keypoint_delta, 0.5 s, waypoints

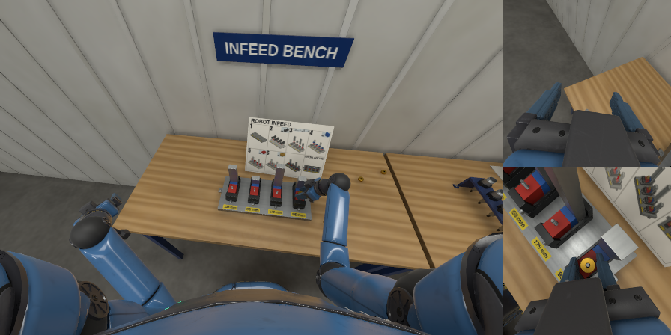R 232 764 430, -40 87 29, 60 0 80, 35. L -517 586 274, -56 60 57, 68 -5 73, 94. Base. Camera 851, 0 79 61, 100 0 0

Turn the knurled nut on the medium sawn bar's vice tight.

R511500525507500474449499425 L500501501 B500500500
